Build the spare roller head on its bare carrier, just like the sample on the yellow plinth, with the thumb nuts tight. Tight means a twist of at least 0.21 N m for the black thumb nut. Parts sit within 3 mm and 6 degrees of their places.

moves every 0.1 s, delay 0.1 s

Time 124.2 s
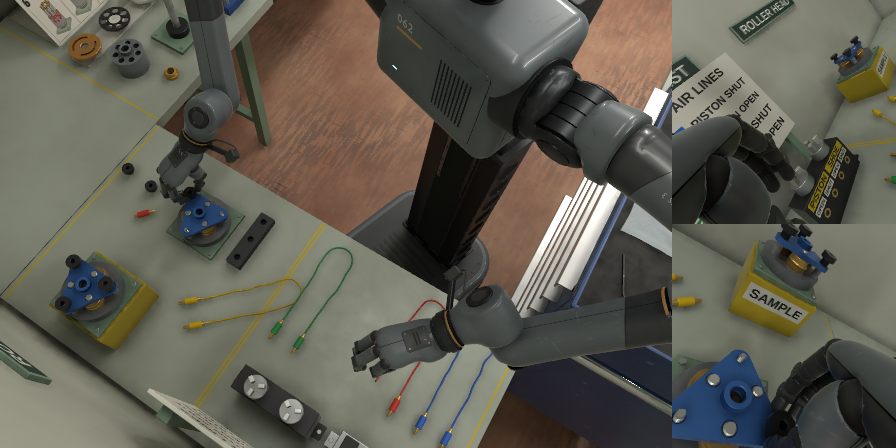C566 R416770389500600500408500461019t516528623i525563624m506563624r486543557e440660465 L514737293466593485590537522036t517479624i526427625m506427625r487460567e624651302

R500500499501552500500
R500500499501551501500e493514464 L499500500
R500500499501551501500
R500500499501551500500t503517495i499492498m500493497e497514464
R499500499501545500500t501507498i500497499m500497499
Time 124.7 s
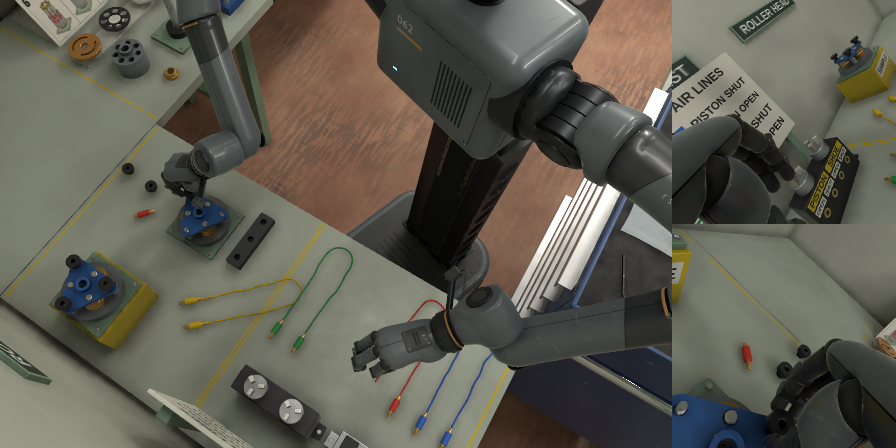C566 R416769389500600499417500555019t517528623i525564624m506563624r486543557e437667447 L514737293466593485590537522036t517479624i526427625m506427625r487460567e624651302

R499499499501536500500t499500500i500500499m500501500
R500499499501522500500t500499500i500501500m500501500
R500500499t500499500i500502500m500501500
Rt501498500i500502500m500502500
Rt500496500i500504500m500505500
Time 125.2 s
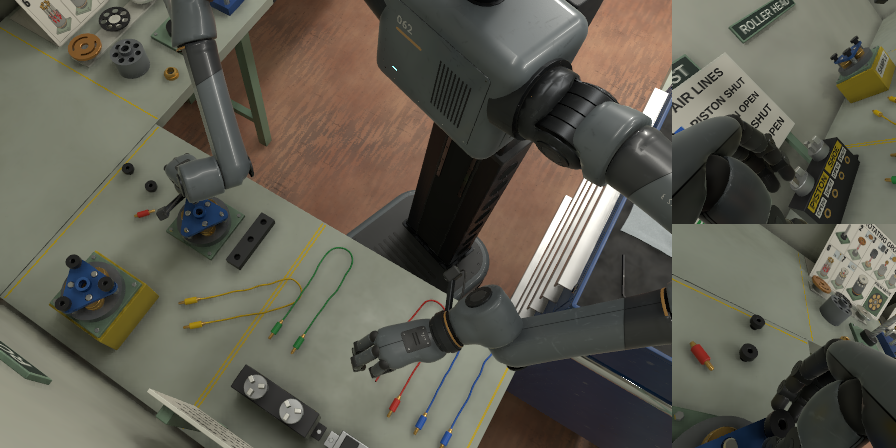C566 R416769389500600501441499581024t517526623i525567624m506566625r486543557e437671442 L514737293466593485590537522036t517479624i526427625m506427625r487460567e624651302

Rt500494500i501506500m500507500r500498504
R500500498t500496500m500505500r500497507
Rr500498507
R500500499500491500500r500499505 L501500500
R500500500500478500500r500500503 L501500500
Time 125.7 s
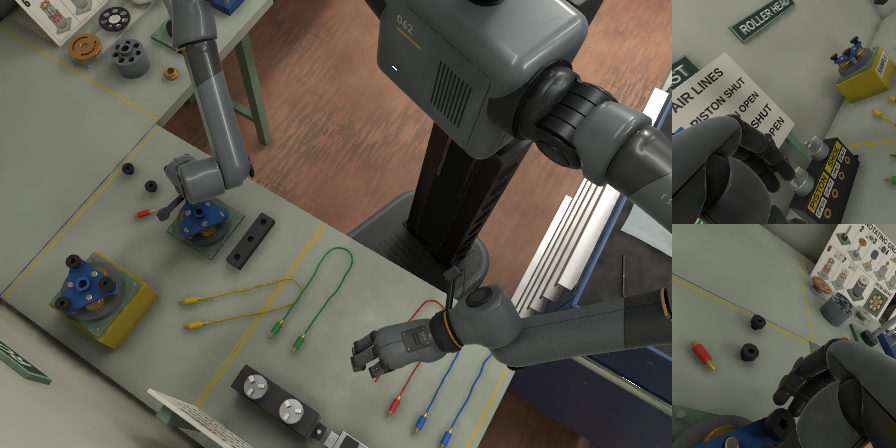C566 R416769388500600501440499580035t517521623i526573624m506572625r487540564e437671441 L514737293466593485590537522036t517479624i526427625m506427625r487460567e624651302

R500500500500465500500r500500502e499487517
R500499500499455500500
R501499501499450500500r500500501
R502500501500449500500e504486532
R502501501500449500500
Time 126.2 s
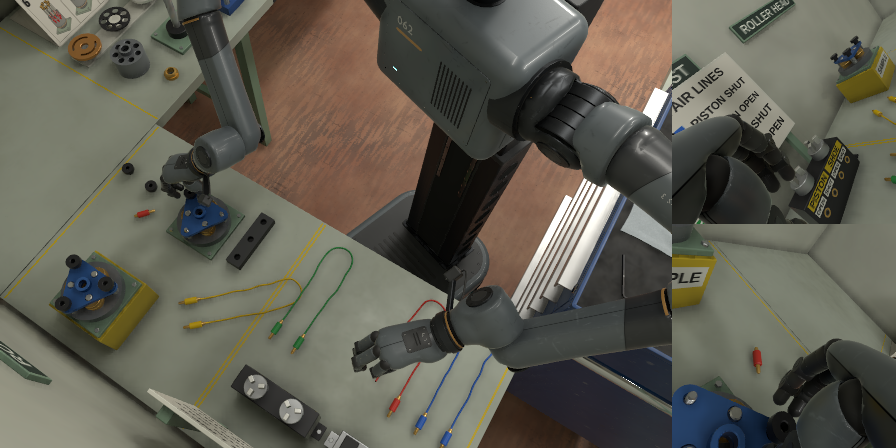C566 R416769388500600501401500516035t517521623i526573624m506572625r487540566e438665453 L514737293466593485590537522036t517479624i526427625m506427625r487460567e624651302

R501500500499449500500
R501500501499449500500e509489530
R500500501499449500500
R500500500500449500500
R500500501500449499500
